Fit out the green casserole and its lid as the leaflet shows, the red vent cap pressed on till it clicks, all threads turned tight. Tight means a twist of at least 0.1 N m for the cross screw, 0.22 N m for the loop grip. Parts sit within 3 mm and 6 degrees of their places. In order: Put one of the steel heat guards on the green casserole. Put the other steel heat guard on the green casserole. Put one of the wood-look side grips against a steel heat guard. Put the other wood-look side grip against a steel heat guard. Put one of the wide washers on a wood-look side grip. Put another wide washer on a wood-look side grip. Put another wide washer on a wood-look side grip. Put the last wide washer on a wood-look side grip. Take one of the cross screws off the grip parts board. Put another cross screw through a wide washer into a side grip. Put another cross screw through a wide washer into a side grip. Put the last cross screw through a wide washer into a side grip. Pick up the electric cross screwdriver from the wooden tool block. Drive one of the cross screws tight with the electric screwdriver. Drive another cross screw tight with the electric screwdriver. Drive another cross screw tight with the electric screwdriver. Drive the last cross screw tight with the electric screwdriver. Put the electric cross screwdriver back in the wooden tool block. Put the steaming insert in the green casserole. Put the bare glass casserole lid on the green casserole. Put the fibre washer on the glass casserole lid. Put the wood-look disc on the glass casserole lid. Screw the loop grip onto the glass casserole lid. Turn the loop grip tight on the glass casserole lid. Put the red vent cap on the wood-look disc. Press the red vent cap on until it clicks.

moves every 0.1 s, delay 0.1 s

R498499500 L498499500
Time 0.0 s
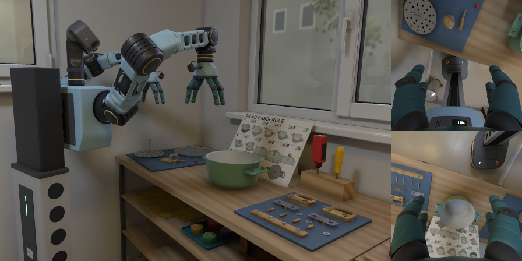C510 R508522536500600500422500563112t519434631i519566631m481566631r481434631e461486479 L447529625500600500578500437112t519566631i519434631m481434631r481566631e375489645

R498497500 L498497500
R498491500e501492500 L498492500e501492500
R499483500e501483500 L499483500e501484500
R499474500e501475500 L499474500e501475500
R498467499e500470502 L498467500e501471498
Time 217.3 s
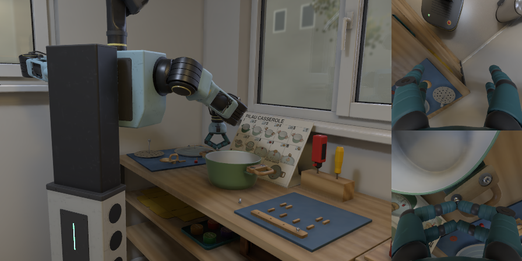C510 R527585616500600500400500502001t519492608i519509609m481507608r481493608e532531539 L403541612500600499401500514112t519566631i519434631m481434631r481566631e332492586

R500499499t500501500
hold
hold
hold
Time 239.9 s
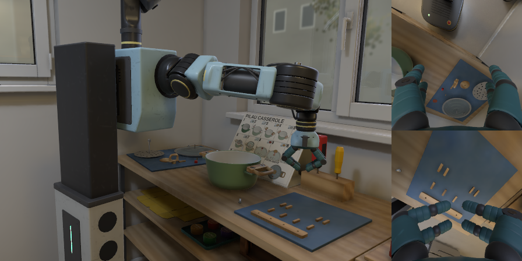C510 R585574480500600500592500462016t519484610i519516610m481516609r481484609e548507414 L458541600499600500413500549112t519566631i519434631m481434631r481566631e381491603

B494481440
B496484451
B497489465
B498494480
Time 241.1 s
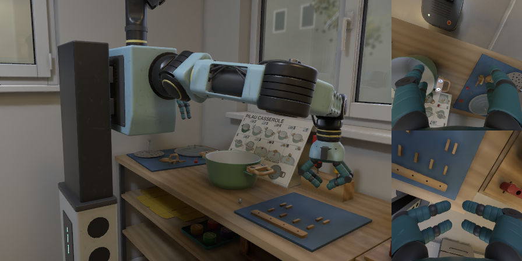C510 R585574451500600500585500448016t519484610i519516610m481516609r481484609e539507392 L478541590499600500422500563112t519566631i519434631m481434631r481566631e403491604

L507504492500502500500t500495500i500505500m500505500r500495500
L518509482500504500500t500488500i500512500m500512500r500488500
L533517468500508500500t500488500i500512500m500512500r500488500
L544523457500511500500t500489500i500511500m500511500r500489500
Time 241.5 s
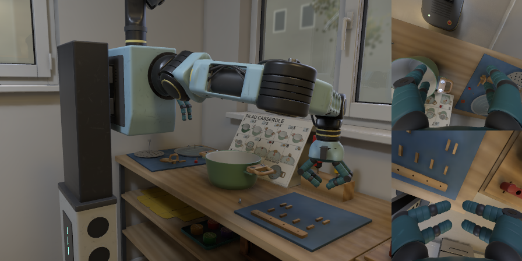C510 R585574451500600500585500448016t519484610i519516610m481516609r481484609e539507392 L482544586499600500424499565097t519556631i519443631m481443631r481557631e409487606

L552527449500513499500t500489500i500511500m500511500r500489500e579469501
L556529445499514499500t500489500i500511500m500511500r500489500e586475495
L557530443499514498500t500489500i500511500m500511500r500489500e588483488
L557530442499514498500t500489500i500511500m500511500r500489500
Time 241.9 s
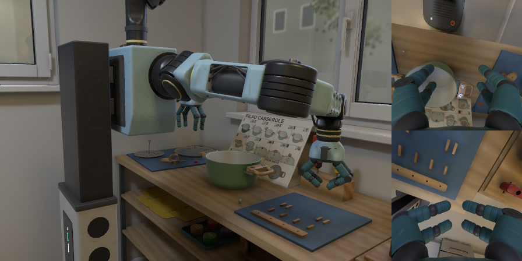C510 R585574451500600500585500448016t519484610i519516610m481516609r481484609e539507392 L500553569498600501434498575073t519543631i519455631m481455631r481545631e436478605

L557530442499514498500t500489500i500511500m500511500r500489500
L558530442499515498500t500488500i500511500m500511500r500489500
L558530443499515498500t500488500i500512500m500512500r500488500
L558530443499515498500t500488500i500512500m500512500r500488500
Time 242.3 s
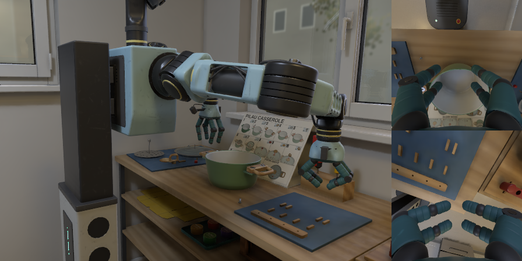C510 R585574451500600500585500448016t519484610i519516610m481516609r481484609e538507392 L518562551498600501447498585047t519530631i519467632m481467632r481533632e463480595

L558530443499514498500t500487500i500512500m500512500r500488500
L557531443499514498500t500494500i500513500m500513500r500487500
L553538447499514497500t500494500i500506500m500506500r500494500
L547547453499514497500i500506500m500506500r500494500
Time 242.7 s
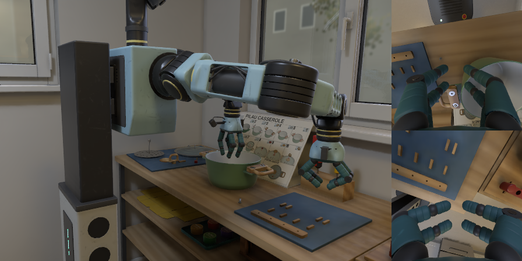C510 R585574451500600500585500448016t519484610i519516610m481516609r481484609e538507392 L537573533498600501461499592023t519519631i519480632m481480632r481520632e483490579

L533560466499514497500t500493498i500508497m500508497r500492497
L520568479499514498500t500499500i500503500m500503500r500497500
L509564490500512498500i500501500m500501500r500499500
L502553496500510498500
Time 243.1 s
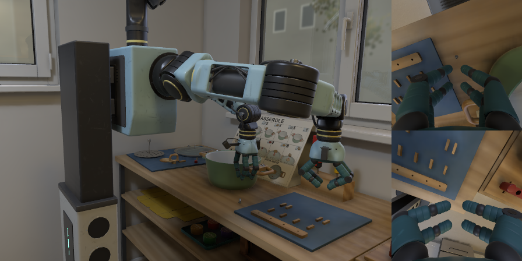C510 R585574451500600500585500448016t519484610i519516610m481516609r481484609e538507392 L546593524498600500475500597015t519515631i519484631m481484631r481516631e491505566

L500534499
L499517500
hold
hold
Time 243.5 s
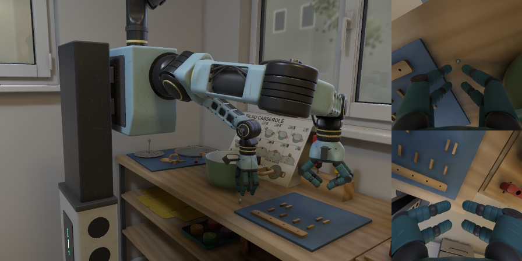C510 R585574451500600500585500448016t519484610i519516610m481516609r481484609e538507392 L546601523500600500480500598017t519516631i519484631m481484631r481516631e491510563

hold
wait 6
L497507502t500499500i500501500m500501500r500499500
L496514503
L496518503
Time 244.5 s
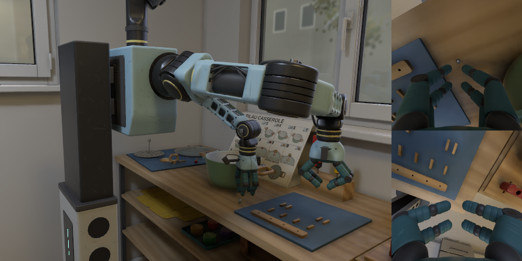C510 R585574451500600500585500448016t519484610i519516610m481516609r481484609e538507392 L546602524500600500480500598016t519516631i519484631m481484631r481516631e491511563

L497516502i500501500m500501500r500499500
L498513501
L499510500
L499506500
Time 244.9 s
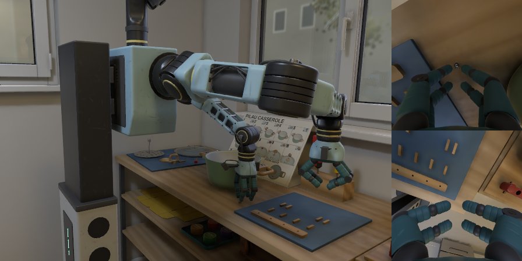C510 R585574451500600500585500448016t519484610i519516610m481516609r481484609e538507392 L545608524500600500480500598015t519515631i519485631m481485631r481515631e491514562

hold
hold
hold
hold
hold
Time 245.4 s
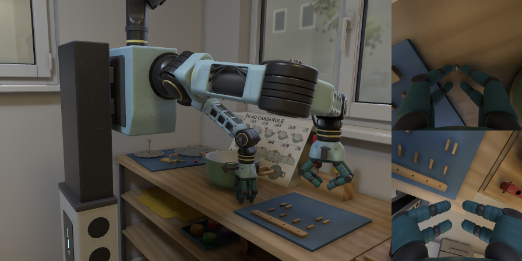C510 R585574451500600500585500448016t519484610i519516610m481516609r481484609e538507392 L546609524500600500480500598014t519515631i519485631m481485631r481515631e491515562

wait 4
Lt500494500i500505500m500505500r500495500
hold
Lt500494500i500505500m500505500r500495500
Lt500494500i500505500m500505500r500495500
Lt500494500i500505500m500505500r500495500
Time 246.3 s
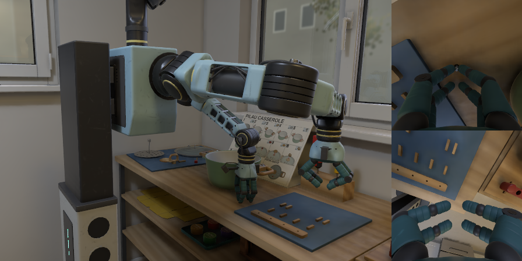C510 R585574451500600500585500448016t519484610i519516610m481516609r481484609e538507392 L546609524500600500480500598003t519509632i519490631m481490631r481510631e491515562

Lt500499500i500501500m500505500r500495500
Lt500497498i500504498m500502499r500498499
Lt500494497i500509496m500506497r500494497
Lt500492496i500512494m500509495r500491495
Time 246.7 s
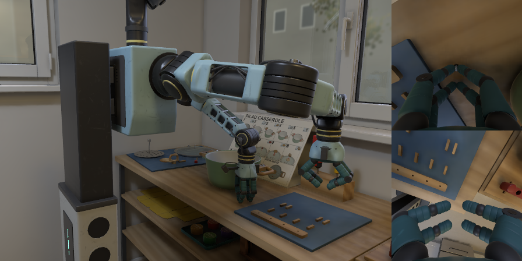C510 R585574451500600500585500448016t519484610i519516610m481516609r481484609e538507392 L546609524500600500480500598001t519507631i519490631m481493631r481507631e491515562

Li500511495r500492496
Li500512495r500492496
Li500511495
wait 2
L499496500
L499492500
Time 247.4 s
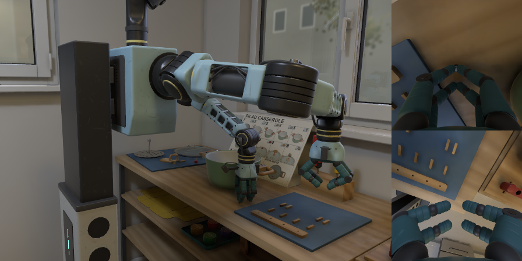C510 R585574451500600500585500448016t519484610i519516610m481516609r481484609e538507392 L546609524500600500480500598000t519507631i519491631m481494630r481506630e491515562

L499486500
L499484501
L499487501
hold
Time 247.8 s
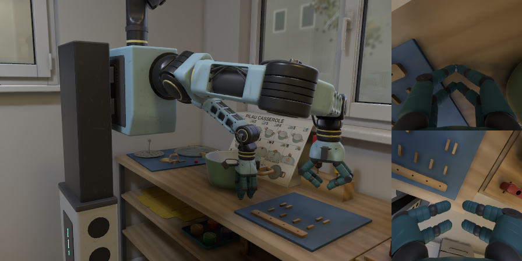C510 R585574451500600500585500448016t519484610i519516610m481516609r481484609e538507392 L546604524500600500480500598000t519507631i519491631m481494630r481506630e491512563

hold
L498498500
hold
hold
hold
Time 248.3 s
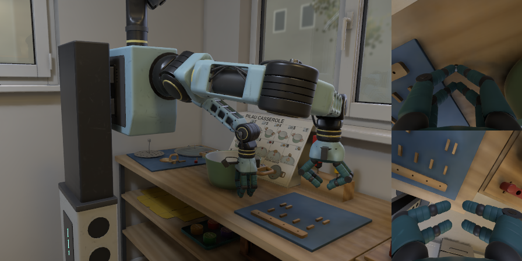C510 R585574451500600500585500448016t519484610i519516610m481516609r481484609e538507392 L545604524500600500480500598000t519507631i519491631m481494630r481506630e491511564

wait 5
R499499500500502500500 L499497500
R499498500500504500500 L499494500
R498497500500509500500 L499489500
R498495500500513500500i500501499m500501500r500499500 L499484500
R498494500500518500500 L499479500
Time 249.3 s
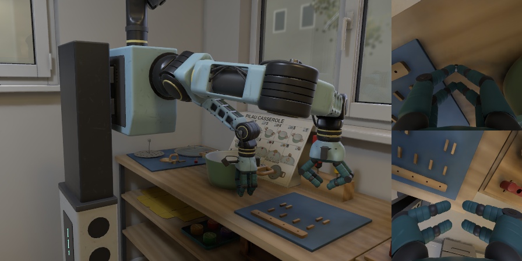C510 R585574451500600500582500443016t519484610i519516610m481516609r481484609e538506392 L546602524500600500480500598000t519507631i519491631m481494630r481506630e491510564

R499493501500522500500 L498474500
R499492501500527499500 L498470501500499500500e499480506
R498491503500531499500 L498467500500498500500e500478504
R496490506500536500500 L499464501499497500500
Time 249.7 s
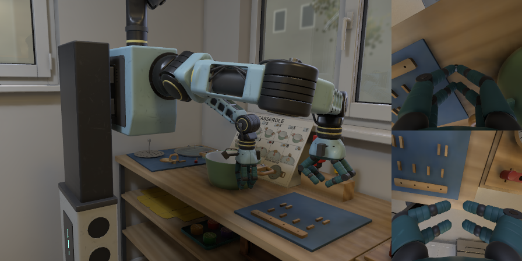C510 R585572451500600500565500424017t519484610i519517609m481517609r481483609e538506391 L546594524500600500480500598000t519507631i519491631m481494630r481506630e490504566

R494489510500539500500 L499462501499496500500
R492490515500542500500 L498462503498495499500
R491489520500544500500 L497462504496494498500
R489490525500547500500 L497462508494494496500
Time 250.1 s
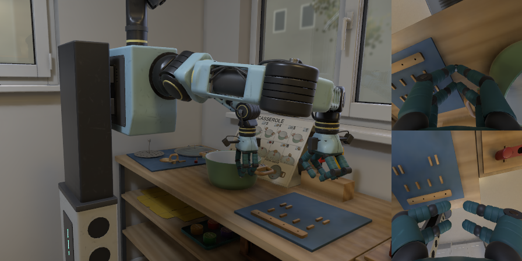C510 R584569455500600500527500404017t519484610i519517609m481517609r481483609e540507393 L546582525501600499475501597000t519507631i519491631m481494630r481506630e489496570

R487489529500549500500 L496464511492493495500
R485490533500551500500 L495466515490493494500
R484490537500552500500 L494469519488492493500
R483491540501553502500 L494474522486492492500
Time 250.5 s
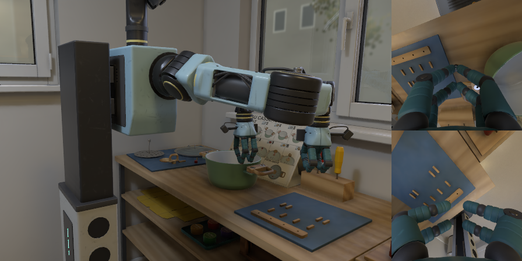C510 R580566464500600500473500404017t519484610i519517609m481517609r481483609e543513398 L545570528507599490468512594000t519507631i519491631m481494630r481506630e482491580

R482492543503554503500 L493478525484492492500
R481493545505554506500 L492484527482493491500
R480494547506554509500 L492490529481493491500
R479495549508554512500 L492495530480493490500
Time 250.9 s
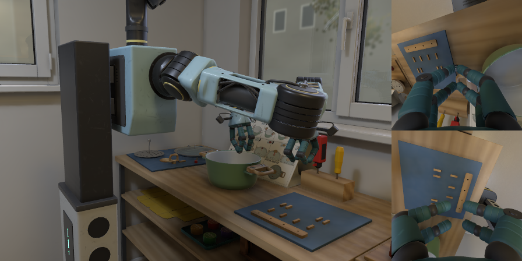C510 R575563478497600504424501435017t519484610i519517609m481517609r481483609e548519406 L543564535518595474462531587000t519507631i519491631m481494630r481506630e470492593

R479497550509553515500 L492498532479493490500
R478498552510551519500 L491500533478493489500
R478499552510549522500 L491500533478494489500
R478500553511546526500 L490501533478495489500
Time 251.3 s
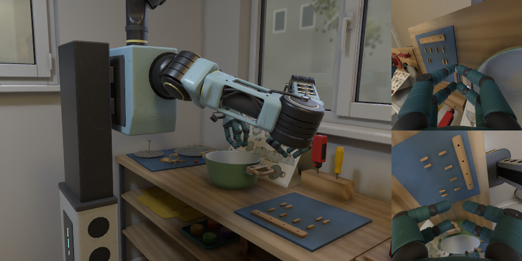C510 R569562494487597519401489487017t519484610i519517609m481517609r481483609e550526415 L542563545531584455461554574000t519507631i519491631m481494630r481506630e455500603

R478500553511544528500 L491502533477496489500
R478500554511540531500 L492502533477496488500
R478500553511536532500 L492502532477497488500
R478501553512531533500 L492502531478497488500
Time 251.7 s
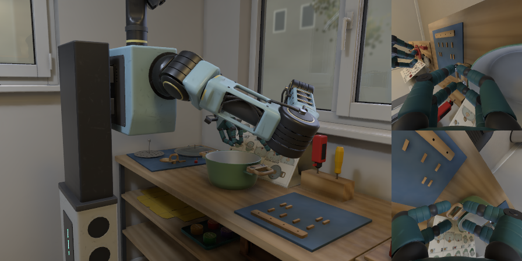C510 R562562512472587539414459530017t519484610i519517609m481517609r481483609e550533422 L540562555542566437466575556000t519507631i519491631m481494630r481506630e442511607

R479501552512527534500 L492502529478498487500
R479501551513523533500 L493502527479499487500
R480501549514519532500 L494502525480499487500
R481502547515514530500 L495501522481500487500
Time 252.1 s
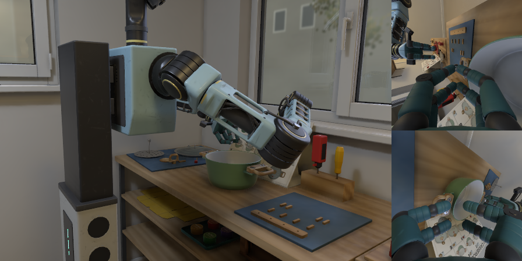C510 R555562530457568560447428544017t519484610i519517609m481517609r481483609e547541429 L538563565551543425475590536000t519507631i519491631m481494630r481506630e435521606

R482502545516510527500 L496501518482500487500
R483502543518506524500 L496501514484500488500
R483502541519504520500 L497501511485500489500
R484503538520502516500 L497501507487500490500
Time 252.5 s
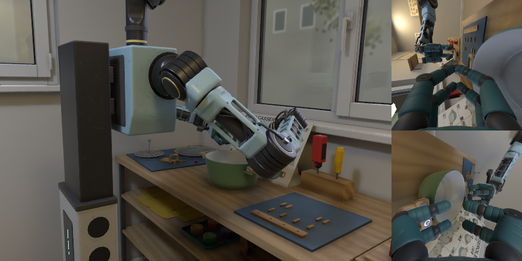C510 R549562545448541574476409534017t519484610i519517609m481517609r481483609e541549438 L537563571555521419488598517000t519507631i519491631m481494630r481506630e434528603

R485502535519502514500 L498501504488500491500t500494498i500512495
R487503531518501512500 L499500501490500493500
R488501527516501510500 L500500500492500494500
R490501522514501508500 L499500499494500496500
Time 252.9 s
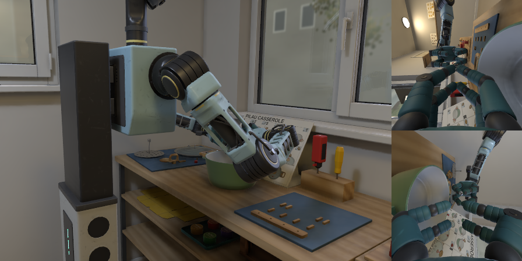C510 R545562557444517581491401514017t519484610i519517609m481517609r481483609e535555448 L536563573556505417497600504000t519507631i519491631m481494630r481506630e436533601

R491501518511501507500
R493501513508501505500
R495500509506501504500
hold
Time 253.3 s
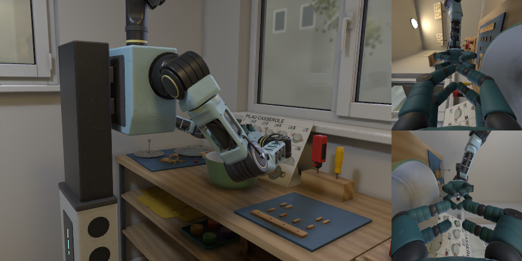C510 R542562563443502582499400502017t519484610i519517609m481517609r481483609e531557454 L536563573556500417500600500000t519507631i519491631m481494630r481506630e436534600

hold
hold
hold
hold
hold
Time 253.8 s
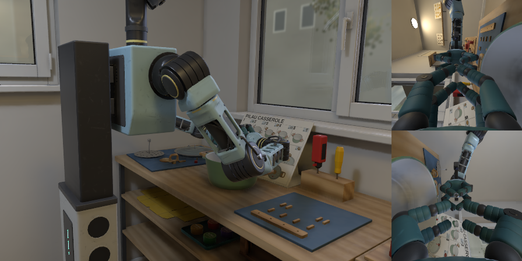C510 R542562564444500583500400500017t519484610i519517609m481517609r481483609e531557454 L536563573556500417500600500000t519507631i519491631m481494630r481506630e436534600

R500499498 L500499498
hold
L501499497
L500499498
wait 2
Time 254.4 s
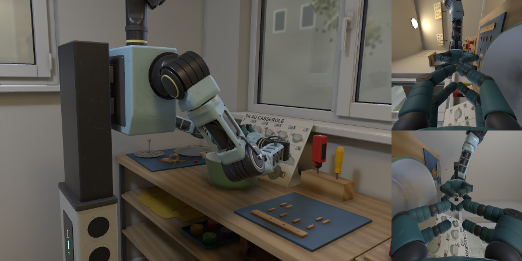C510 R542562564444500583500400500017t519484610i519517609m481517609r481483609e531557454 L536563572556500417500600500000t519507631i519491631m481494630r481506630e436534600

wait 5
R498499502t500501499
R496499505t500502499i500498499m500497499r500503499
R494499507t500501499i500500501m500499500r500501500
R492500508t500502499i500498499m500498499r500503499
R492500508t500500501i500499501m500500501r500500501
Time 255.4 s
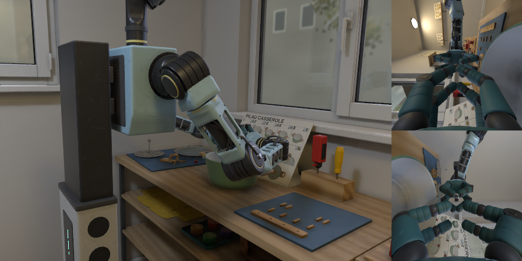C510 R541562566444500583500400500015t519485609i519516609m481515609r481485609e530557456 L536563572556500417500600500000t519507631i519491631m481494630r481506630e436534600

R493500508
R495499507t500499501
R496499505
R496499503
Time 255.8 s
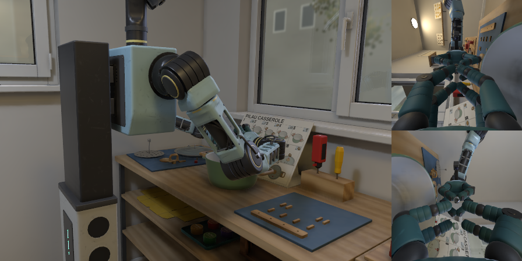C510 R539562569444500583500400500014t519485609i519515609m481515609r481485609e530557458 L536563572556500417500600500000t519507631i519491631m481494630r481506630e436534600

R497500502
hold
hold
R499499499
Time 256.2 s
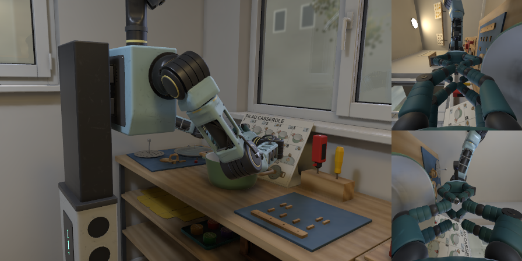C510 R539562570444500583500400500014t519485609i519515609m481515609r481485609e530557458 L536563572556500417500600500000t519507631i519491631m481494630r481506630e436534600

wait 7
R499499499
R498499500
hold
Rt500505500i500495500m500495500r500505500
hold
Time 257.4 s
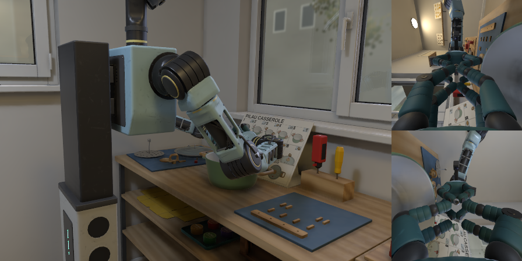C510 R538562570444500583500400500014t519485609i519515609m481515609r481485610e530557459 L536563572556500417500600500000t519507631i519491631m481494630r481506630e436534600

Rt500505500i500495500m500495500r500505500
Rt500505500i500495500m500495500r500505500
Rt500505500i500495500m500495500r500505500
Rt500505500i500495500m500495500r500505500
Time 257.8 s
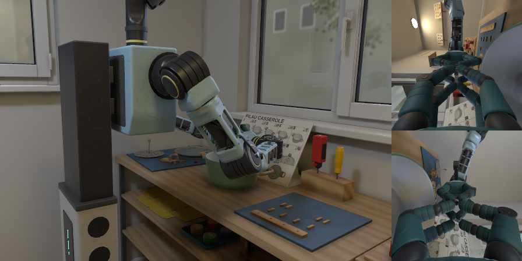C510 R538562570444500583500400500002t519491610i519509609m481509610r481491610e530557459 L536563572556500417500600500000t519507631i519491631m481494630r481506630e436534600

Rt500501499i500499499m500499499r500501499
Rt500501498i500497497m500499498r500501498
Rt500501497i500497496
Rt500503498i500495497m500497498r500503498
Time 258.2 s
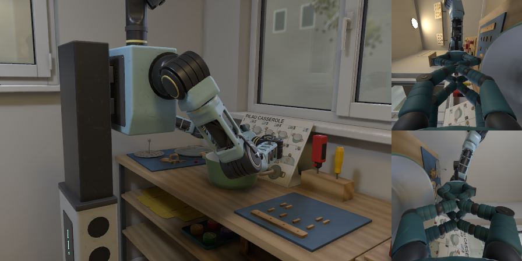C510 R538562570444500583500400500001t519492610i519509610m481507609r481493609e530557459 L536563572556500417500600500000t519507632i519491631m481494630r481506630e436534600

hold
hold
hold
hold
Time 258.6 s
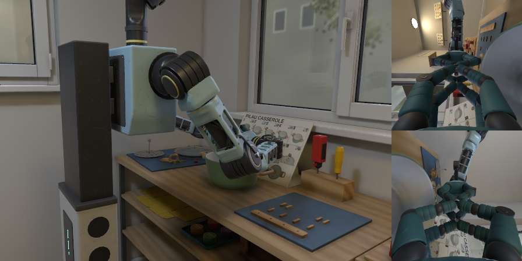C510 R538562570444500583500400500000t519492610i519509610m481507608r481494608e530557459 L536563572556500417500600500001t519508632i519491631m481494630r481506630e436534600

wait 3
Lt500496498i500506497m500504498r500496498
Lt500499500i500501500m500501500r500499500
Lt500502500i500498500m500498500r500502500
Lt500504500i500496500m500496500r500504500
Lt500509500i500492500m500492500r500508500
Lt500509499i500492499
Lt500505500i500496500m500494501r500506501
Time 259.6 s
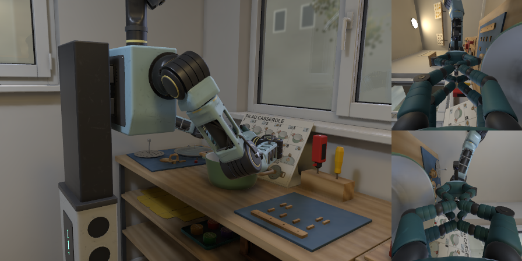C510 R538562570444500583500400500000t519492610i519509610m481507608r481494608e530557459 L536563572556500417500600500015t519515632i519484631m481488631r481512631e436534600

hold
Lt500499500i500501500m500498500
L498499501
L496499503m500499500r500501500
L494499507
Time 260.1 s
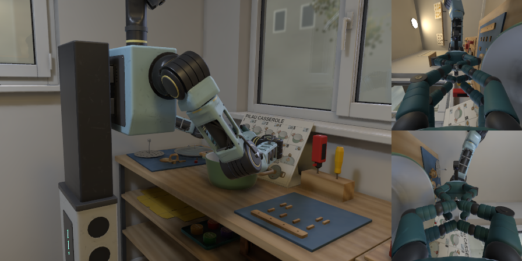C510 R538562570444500583500400500000t519492610i519509610m481507608r481494608e530557459 L536563573556500417500600500017t519516631i519483631m481484631r481515631e436534600

L492500509
L490500512
L490500513
L490499512
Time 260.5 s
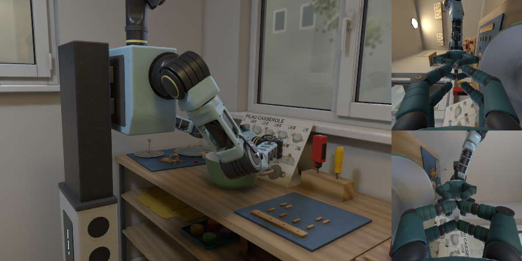C510 R538562570444500583500400500000t519492610i519509610m481507608r481494608e530557459 L534563576556500417500600500016t519516631i519484631m481484631r481516631e435533601

L492499509
L495499505
L497499502
hold
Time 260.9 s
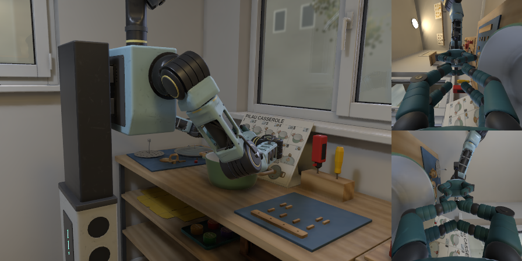C510 R538562570444500583500400500000t519492610i519509610m481507608r481494608e530557459 L532563579556500417500600500016t519516631i519484631m481484631r481516631e434533601

hold
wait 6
R499499499499500499500 L498498499501500500500
R499499499498500498500 L496497499502500501500
R500499498495500497500 L493495500505500504500
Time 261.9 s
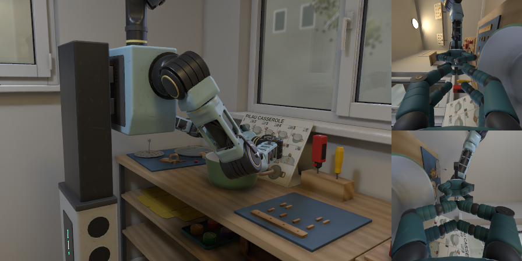C510 R538562570444500583500400500000t519492610i519509610m481507608r481494608e530556458 L531563580556501417500600501016t519516631i519484631m481484631r481516631e433532602

R500498498493500495500 L490493500508500506500
R500497498490500492500 L486490501511500508500
R499496499488499489500 L483488501514500509500
R499495499487498483500 L480485502517500511500
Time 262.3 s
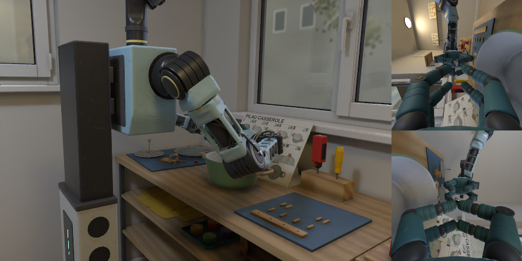C510 R538562570444511582494401509000t519492610i519509610m481507608r481494608e533554456 L528561580556512418493599509016t519516631i519484631m481484631r481516631e427527604

R499493500487497478500 L477484503519500513500
R498492500488494471500 L475483503521500515500
R497491501489491465500 L473482504522500516500
R496491502491486460500 L471481504524500516500
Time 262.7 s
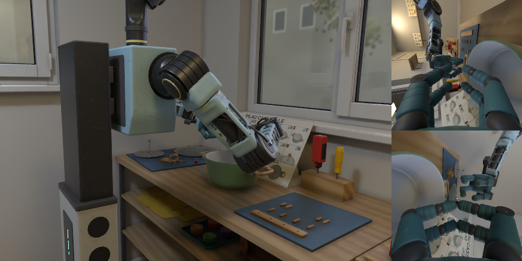C510 R538561570447536577469407522000t519492610i519509610m481506608r481494608e541547457 L521557581553536423479593530016t519516631i519484631m481484631r481516631e418516607

R495491503493482457500 L469481503525501517500
R494492504494476456500 L468480503525501518500
R492492504494473456500 L468481503526501519500
R491494503492469458500 L468481504526500519500
